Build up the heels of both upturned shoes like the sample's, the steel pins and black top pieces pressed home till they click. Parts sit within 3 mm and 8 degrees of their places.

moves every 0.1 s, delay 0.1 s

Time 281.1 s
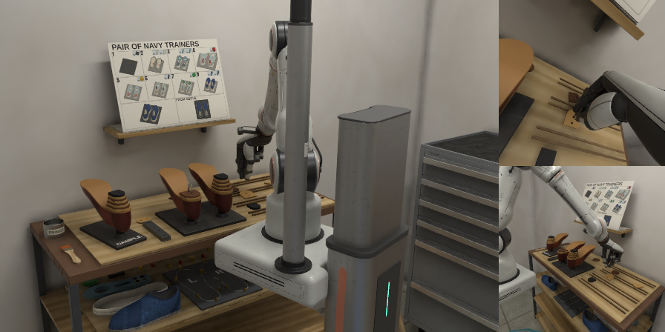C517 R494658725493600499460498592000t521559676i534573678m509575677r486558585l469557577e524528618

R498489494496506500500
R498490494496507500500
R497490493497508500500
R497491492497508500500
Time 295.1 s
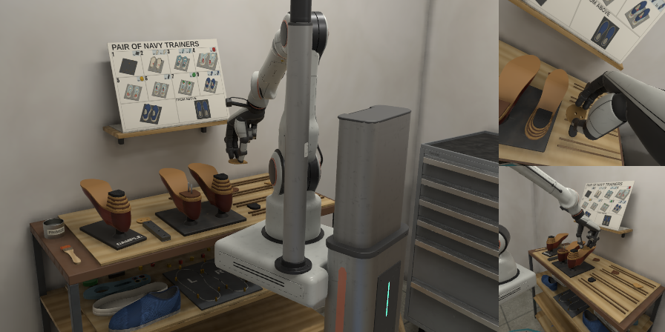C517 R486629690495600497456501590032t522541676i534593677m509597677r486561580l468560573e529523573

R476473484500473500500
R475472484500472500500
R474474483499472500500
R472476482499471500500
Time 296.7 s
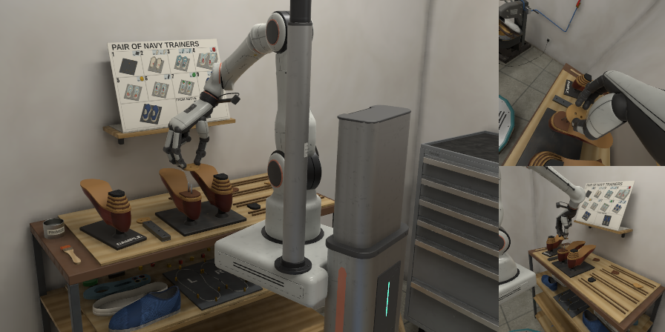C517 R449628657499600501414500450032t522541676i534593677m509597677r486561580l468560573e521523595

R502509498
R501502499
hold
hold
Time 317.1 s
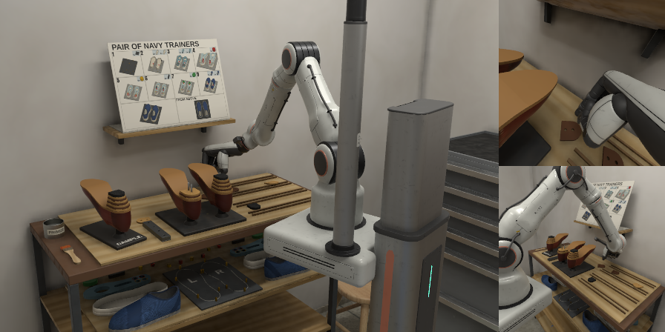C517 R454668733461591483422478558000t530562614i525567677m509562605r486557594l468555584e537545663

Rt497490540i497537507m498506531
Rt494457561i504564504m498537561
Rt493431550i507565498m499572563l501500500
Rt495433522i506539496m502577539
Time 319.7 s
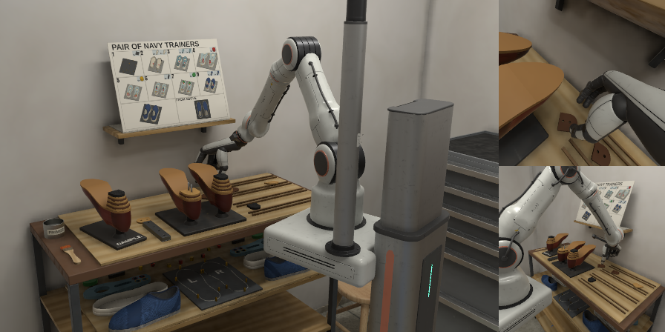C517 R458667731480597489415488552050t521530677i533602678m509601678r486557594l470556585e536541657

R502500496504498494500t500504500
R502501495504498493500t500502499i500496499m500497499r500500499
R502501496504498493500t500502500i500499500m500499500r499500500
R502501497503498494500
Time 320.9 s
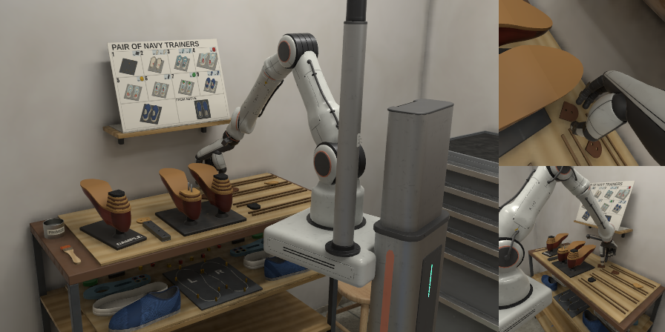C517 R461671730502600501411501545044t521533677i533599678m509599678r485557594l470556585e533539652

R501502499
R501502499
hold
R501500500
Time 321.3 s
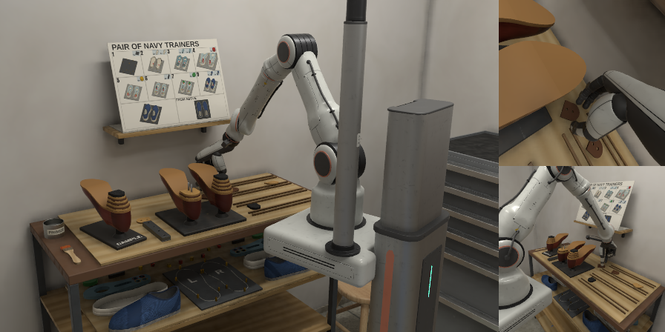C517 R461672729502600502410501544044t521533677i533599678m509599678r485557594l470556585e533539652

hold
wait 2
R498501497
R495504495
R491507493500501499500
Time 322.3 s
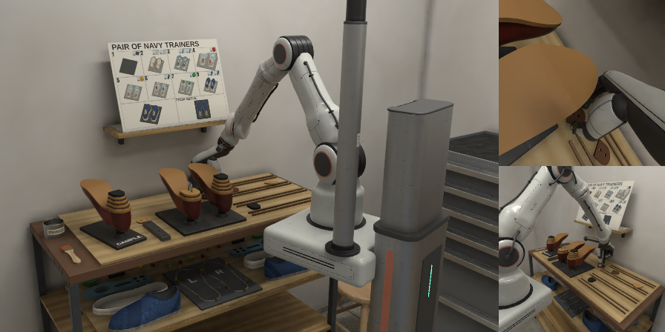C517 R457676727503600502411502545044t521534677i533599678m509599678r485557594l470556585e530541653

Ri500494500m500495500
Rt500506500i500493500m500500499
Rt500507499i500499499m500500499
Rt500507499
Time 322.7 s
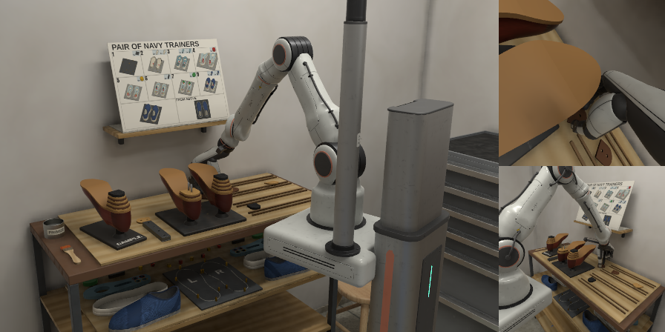C517 R457677727503600502411502545037t521537677i534594679m509597678r485557594l470556585e530541653

Rt500507499
hold
Rt500505500i500501500
R500500500t500504500
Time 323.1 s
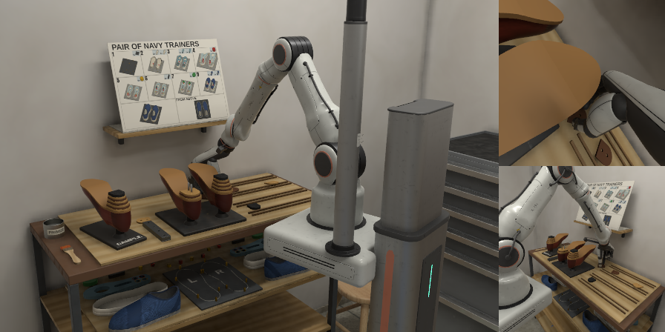C517 R457677727503600502411502545031t521543677i534595678m509597678r485557594l470556585e530541653

Rt501505500
R500499500t500506499
hold
R500498500t500502499
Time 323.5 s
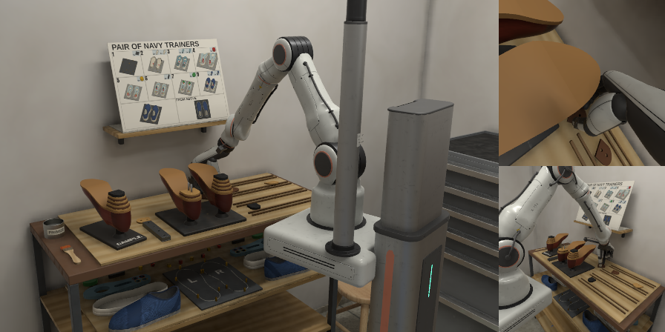C517 R457677727503600502411502545030t521545677i534596678m509598678r485557594l470556585e530541653

R500497500t501507498i500498499m500497499r500500499l500500499
R500496499t501511497i499495499m500495499r500500496l501500496
R501494499t501514496i499494499m500493498
R501494499r500500496l502501496
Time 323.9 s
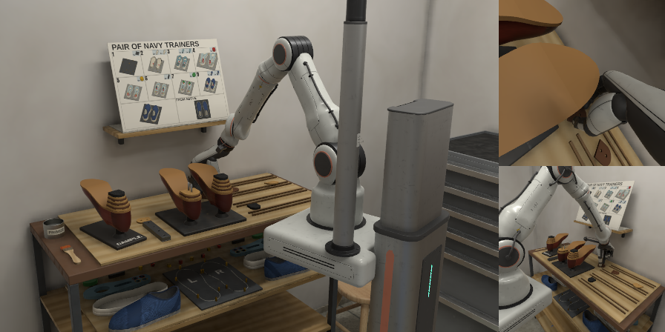C517 R457675727503600502411502545028t522547677i533593677m509599679r486557590l470556581e530541653

R501495500r500500496l501501496
Rr500501496
Rr500501496l500501497
R501499499r500501496l500501497
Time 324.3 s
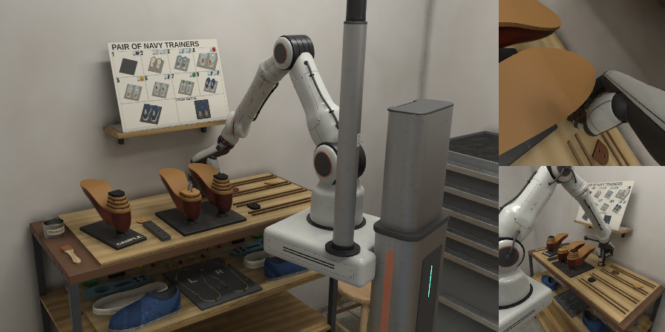C517 R457674727503600502411502545028t522547676i533593678m509599679r486557586l470557578e530540652

hold
R501498499r500501496l500501497
R502494499500501500500
R504489498499503500500
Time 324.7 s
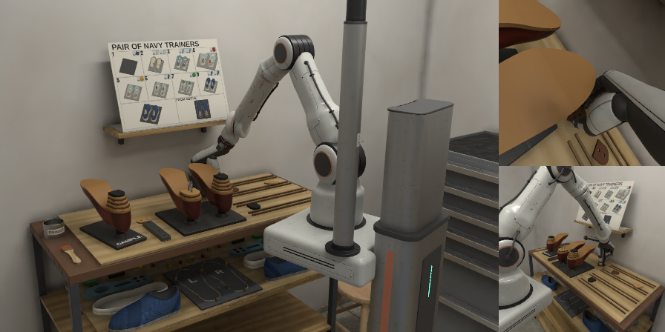C517 R457673727503600502411502546028t522547676i533593678m509599679r486558581l469558574e531540651

R507484497499505500500r499502498l500501498
R509482495499507499500
R511481494498508499500
R512482493498510499500r500502499
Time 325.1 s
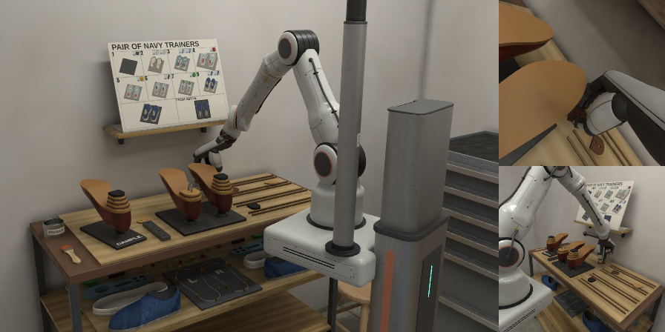C517 R461666725503600499416503554028t522547676i533593678m509599679r485560580l469559572e534535646

R514483492498511499500
R514484490498511499500
R514485491498511498500
R514486491498511498500
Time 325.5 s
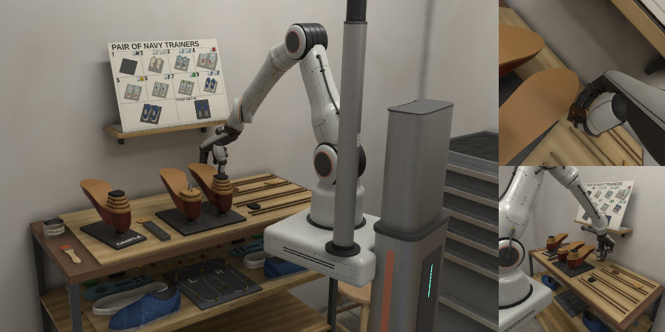C517 R466659721504600495427506568028t522547676i533593678m509599679r486561579l469559572e539530638

R513487491498511499500
R512487492499511499500
R511487492499510499500
R511488491500510499500
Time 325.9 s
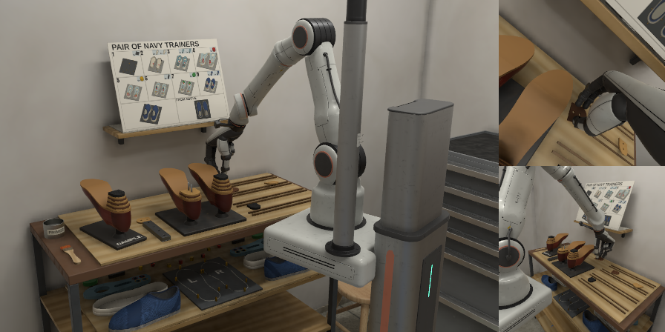C517 R471653717503600493439507579028t522547676i533593678m509599679r486561579l469559572e543527631

R510489490500510499500
R510489489500511499500
R510488489500511499500
R509488488500512499500
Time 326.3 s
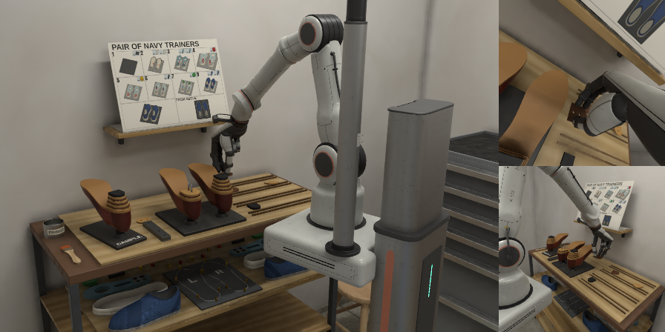C517 R476649713502600493453507588028t522547676i533593678m509599679r486561579l469559572e547524624

R509487486500514499500
R509486483500515499500
R509484479500518499500
R508482476500521498500
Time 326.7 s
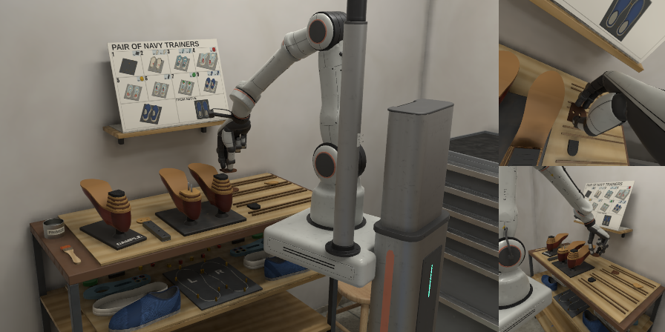C517 R479643705500600493476507597028t522547676i533593678m509599679r486561579l469559572e553522615

R502481473501523498500
R495481471501525498500
R485483469500525498500
R475486466499526499500
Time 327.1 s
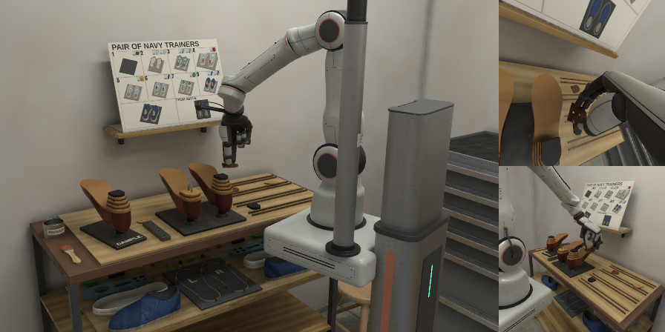C517 R478634693499600495513505599028t522547676i533593678m509599679r486561579l469559572e555522611

R470491462499527499500
R470494460500528498500
R471496460500529498500
R472497461499529499500
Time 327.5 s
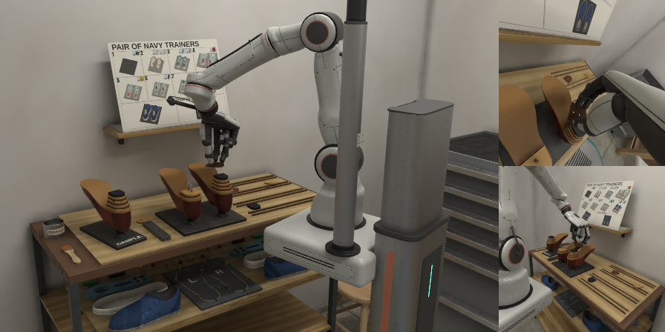C517 R465631677498600499553502585028t522547676i533593678m509599679r486561579l469559572e541524614

R473497463499529499500
R475498465498528499500
R477503467498527499500
R480507470498524499500
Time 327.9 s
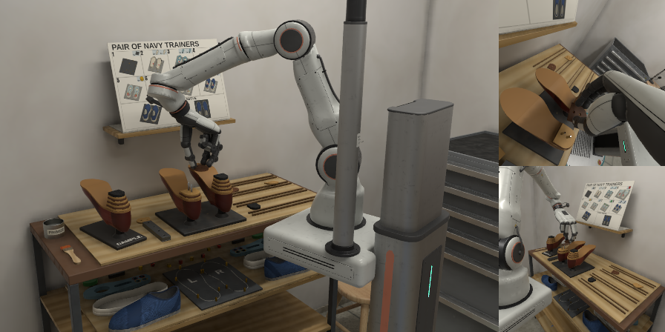C517 R455630664499600501581501558028t522547676i533593678m509599679r486561579l469559572e528528616

R487511479498516499500
R494512489498509500500
R499508495
hold
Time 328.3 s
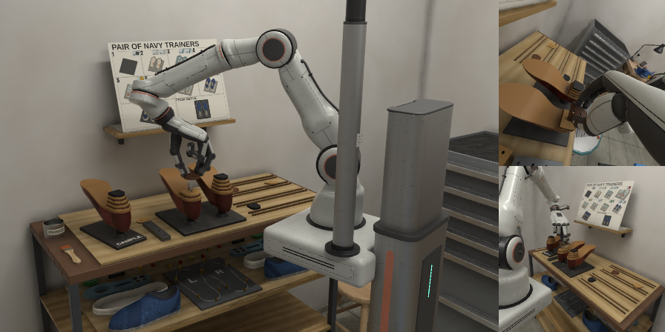C517 R450634657500600501592499539028t522547676i533593678m509599679r486561579l469559572e516534617

hold
hold
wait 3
R502500501
hold
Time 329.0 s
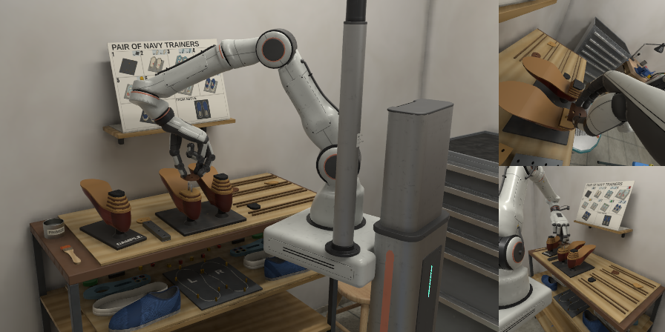C517 R450634656500600500592500539028t522547676i533593678m509599679r486561579l469559572e516534617

hold
hold
R500502500500498500500
R499506499501497500500
R499508499501497500500
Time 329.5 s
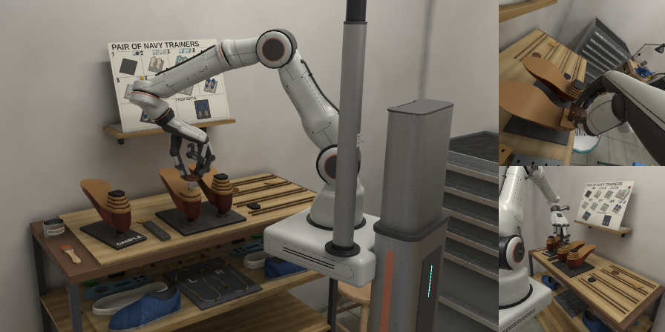C517 R449635657500600500591500541028t522547676i533593678m509599679r486561579l469559572e515535617

R500506500
R502504500
R503503500
R503502500
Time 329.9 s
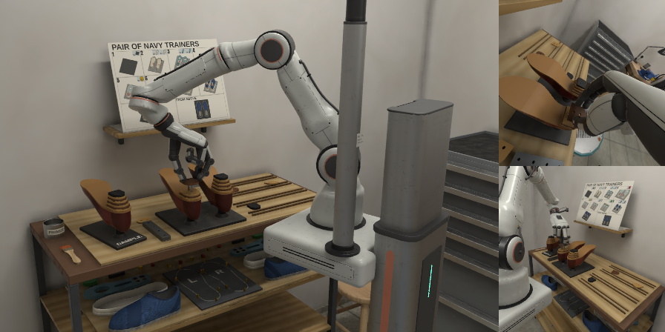C517 R449638656500600500590500543028t522547676i533593678m509599679r486561579l469559572e515535617

R503502500
R502503500
R501504500
hold
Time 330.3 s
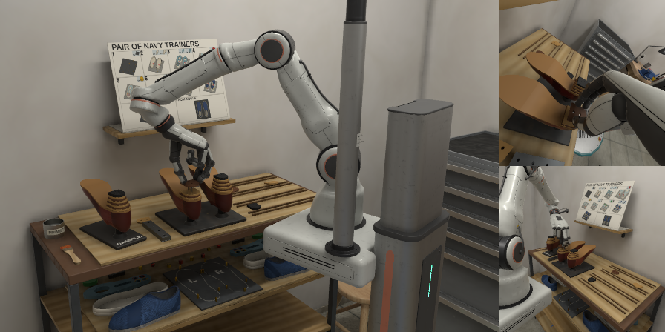C517 R449640656500600500590500543028t522547677i533593678m509599679r486561579l469559572e515535617

R502500500
hold
hold
R502504500
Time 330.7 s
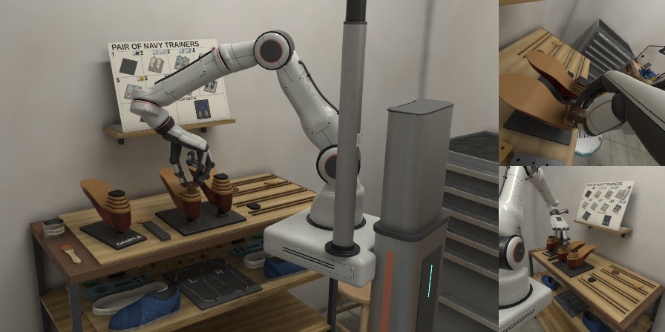C517 R449641656500600500590500543028t522547677i533593678m509599679r486561579l469559572e514535617

R502509500
R502511500
R502510500t501512496
Rt500506498i500499500m500494498r500499502l501499502
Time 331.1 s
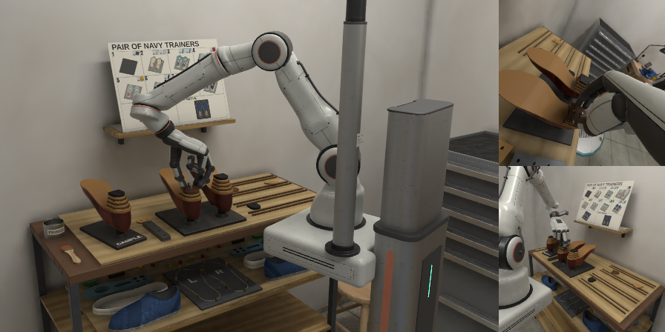C517 R449645656500600500590500543028t522547676i533593678m509599679r486561579l469559572e513536618

Rt500496499i500502500m500497499r500497509l501497507
Rt499489500i500505500m500498499r500497508l501498508
R501499500t499488500r500498511l501498510
Rl501499506
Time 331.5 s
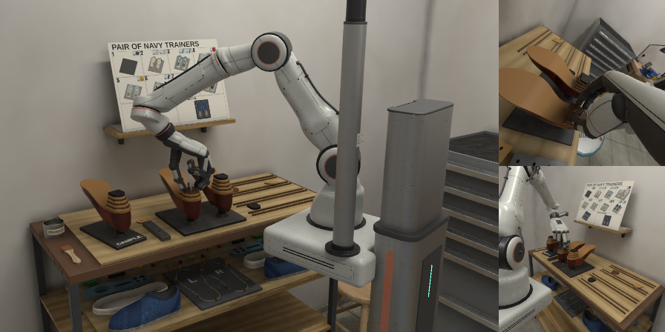C517 R450646656500600500590500543038t521538676i533597678m509598678r486558588l469557580e513536618

Rt500497500r500499504
Rr500500502l500500502
Rl500500501
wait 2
R501492500
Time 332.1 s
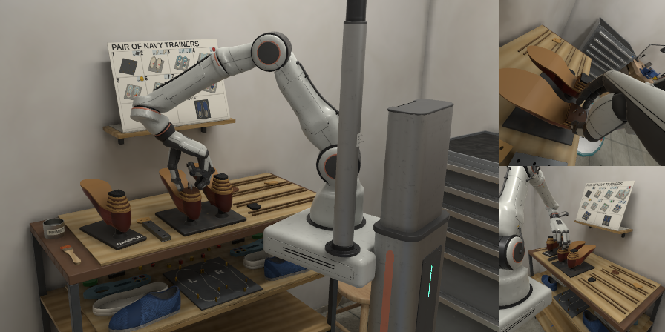C517 R449646656500600500590500543042t521535676i533598678m509598678r486557594l470556585e513536618

R503484501500498501500t500498501i500502501m500501500
R511476507499492501500m500502500
R521473515499486501500t500498500i500502500
R531477525499481502500
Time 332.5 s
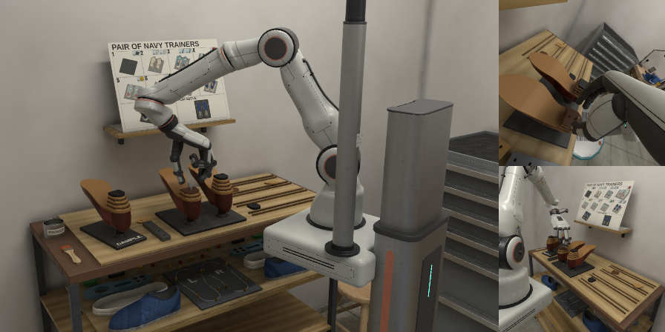C517 R454636659499600499585502553045t521533677i533600678m509599678r486557594l470556585e522531616

R538484533498479502500
R539491539498479501500
R537497542499480501500
R535502544499480500500
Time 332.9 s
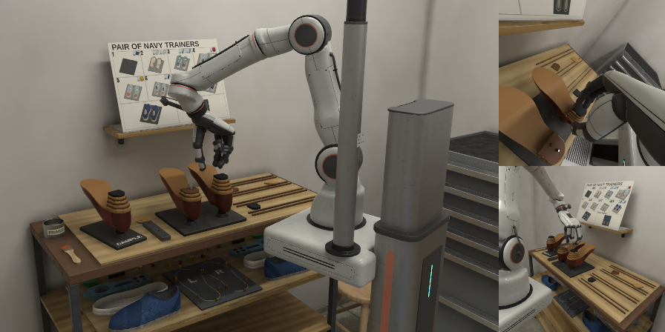C517 R467632673496600495566506575046t521533676i533600678m509600678r486557594l470556585e538525615

R534505545499480500500
R532507547499481500500
R530508547499481501500
R529510547500481500500
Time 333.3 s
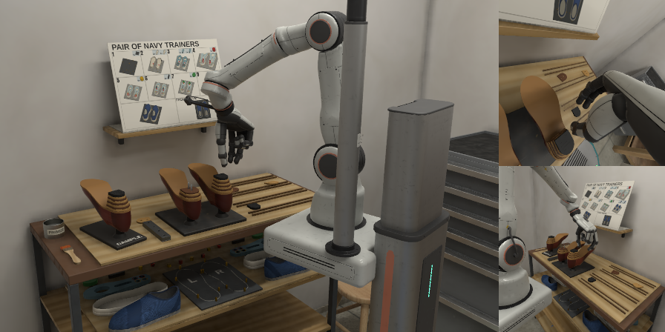C517 R483636695498599489537511592046t521533676i533600678m509600678r486557594l470556585e551523614

R529511548500482500500
R527513547499483500500
R526513547500483500500
R524514545500483500500
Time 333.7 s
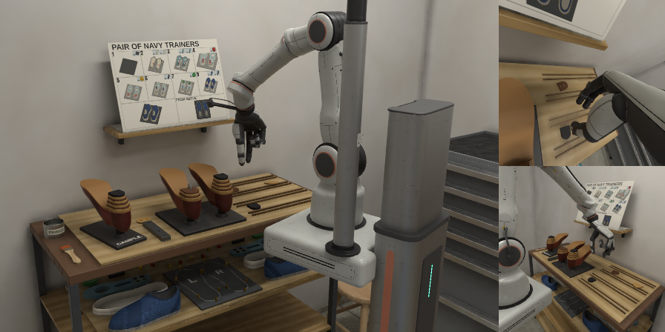C517 R494641716501599485510514598046t521533676i533600678m509600678r486557594l470556585e550523620

R522513543500485500500
R521514541500487500500
R519513539500487500500
R518513536500488500500
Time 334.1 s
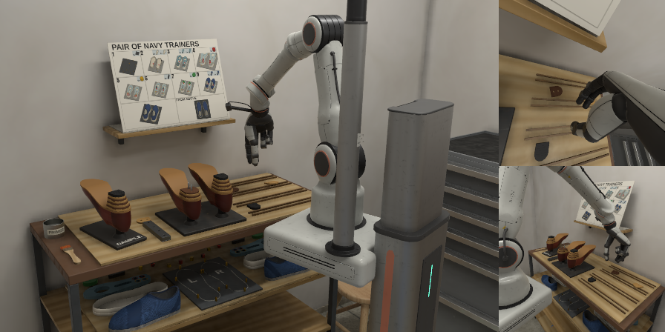C517 R503647734505598483487517598046t521533676i533600678m509600678r486557594l470556585e548526632

R517514536500489500500
R517515536500489500500
R517517537500489500500
R518519539500489500500
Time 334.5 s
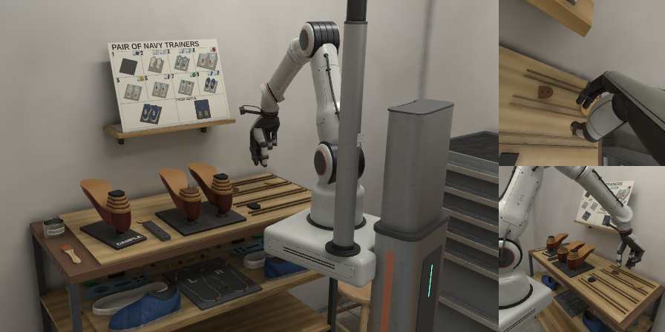C517 R510653747508598483473519594046t521533676i533600678m509600678r486557594l470556585e548530642

R519522539500489500500
R518525537500490500500
R516526532500491500500
R511523520501493500500
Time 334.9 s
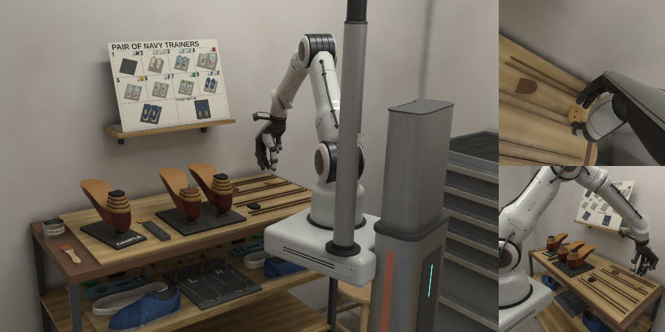C517 R519664766513598483456521587046t521533676i533600678m509600678r486557594l470556585e549542663

R505517507
R501509501501499500500
R500503499
hold
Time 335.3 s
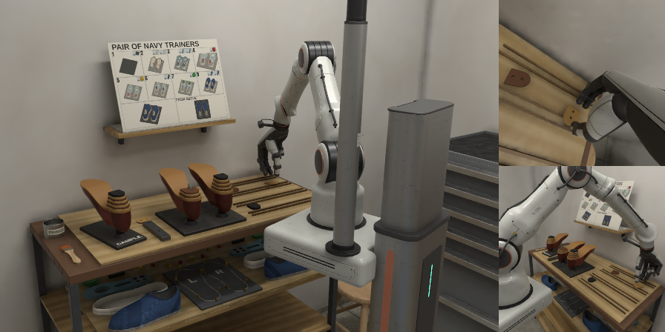C517 R520669768513598483453521586046t521533676i533600678m509600678r486557594l470556585e549545666

hold
hold
hold
R499499498
hold
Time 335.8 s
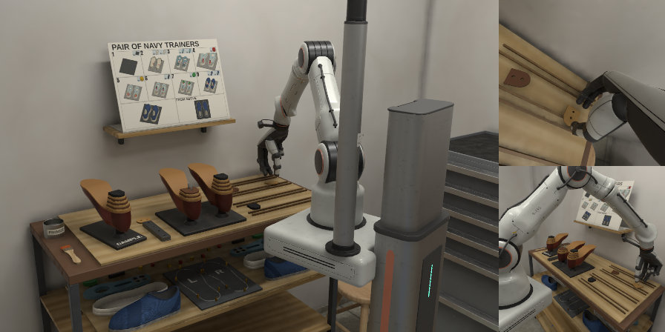C517 R520669768513598484453521586046t521533676i533600678m509600678r486557594l470556585e549545666

hold
hold
R500501498
R500505497
R501511497500500501500
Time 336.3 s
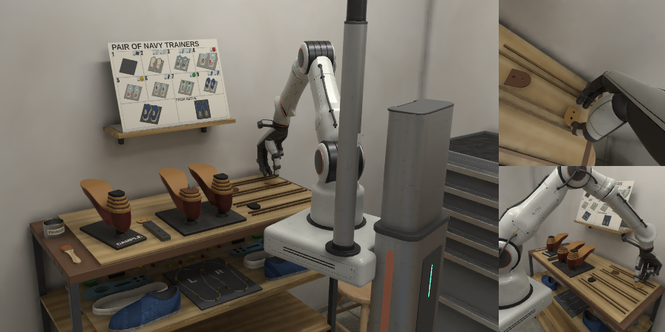C517 R519670767513598484453521586046t521533676i533600678m509600678r486557594l470556585e549545666

R501514497
R501512496
R501508497t500503500i500498500m500497500
R501503498t500505500i500496500m500495500
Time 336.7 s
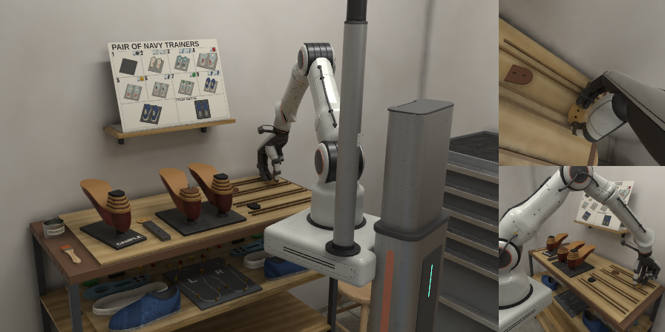C517 R520675767512598483453520586046t521533676i533600678m509600678r486557594l470556585e549547668

R501501498
Rt500504500i500496500m499500500
Rt500504500i500501500
Rt500505500i500501500
Rt500505500
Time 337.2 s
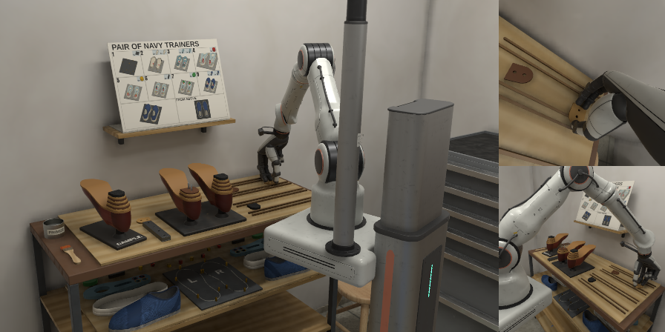C517 R520676766512598484453520586040t521537677i533598678m508598678r486557594l470556585e549547668

Rt500506500m501500500
Rt500506500
R500500499t500507499
Rt500508499
R500500499
R500499499t501505500
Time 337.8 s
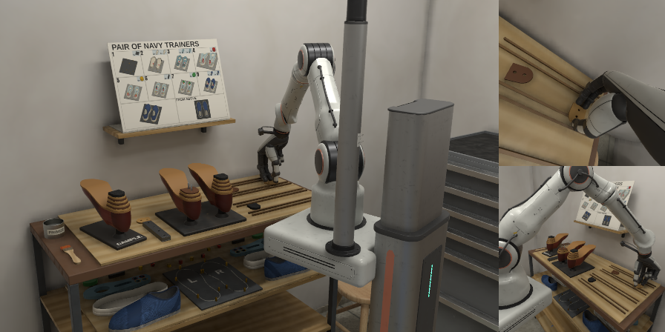C517 R520676766512598484453520586036t521542677i534599678m509598678r486557594l470556585e549547668

R500498499t501500500
R500497499t501505498i500498499m500497499r500500499l501500499
R500496499t501507498i500496499m500496499r500500496l501500496
R500495500t501508498i500495500m500495499
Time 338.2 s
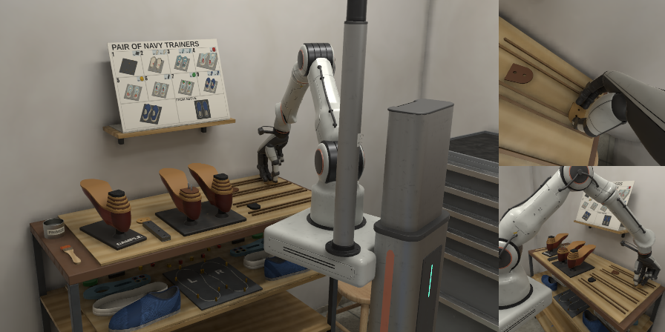C517 R520675767512598483453520586033t521544677i533598678m509598678r486557594l470556585e549547668

R500495500t501509498i500496500r500500496l501500496
R500495500t501510497m499494498r500500496l501501496
Rt501511497i499496499m499493498r500500496
R500498499t501512497r500501496l500501497
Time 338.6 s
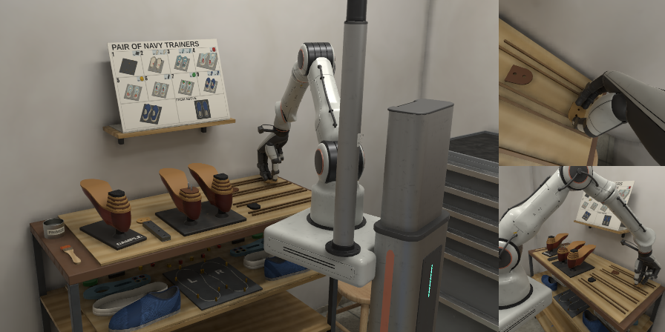C517 R520673767512598484453520586031t521545676i534595678m509599678r486557588l470556579e549546667

Rr500501496l500501497
hold
R500497499r499501496l500501497
R499492497
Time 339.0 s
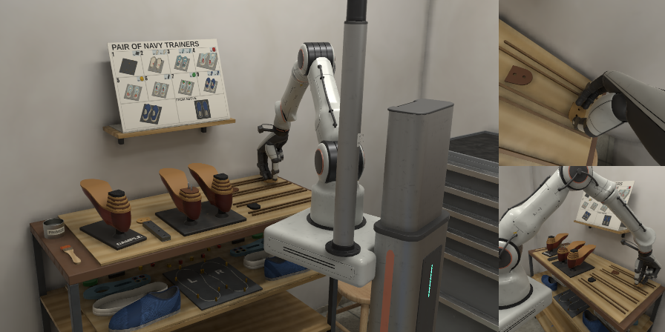C517 R519673767512598484453520586031t521545676i533596678m509599678r486558583l470558575e549546667

R497486494
R493478483r500502498l500501498
R489472472501499500500
R485470463501499501500
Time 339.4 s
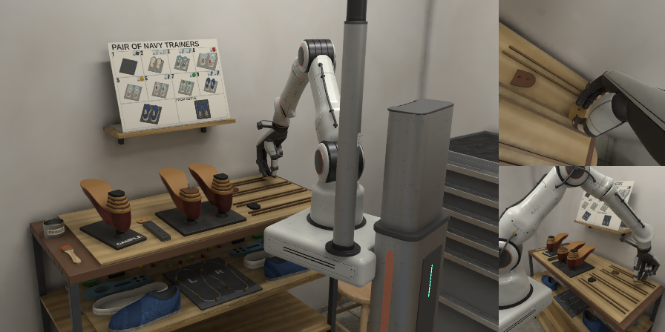C517 R517666762512598484453520586031t521545676i533596678m509599679r486559580l469559573e549540659

R482472457501499501500
R480475456501499501500
R478476455500499501500
R478478455500498501500
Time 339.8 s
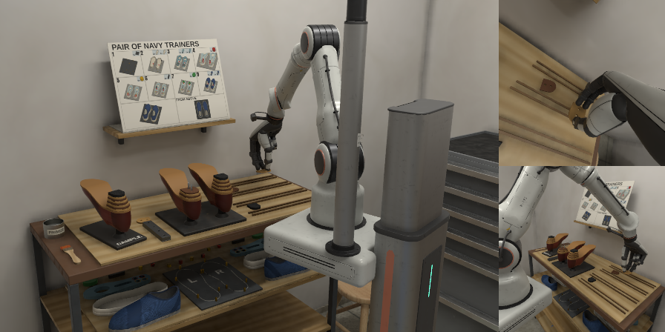C517 R509655744511599488451516586030t521545676i533596678m509599679r486560580l469559572e549529641

R477479455500498501500
R475480455500499502500
R473480455501499502500
R472481456501498502500
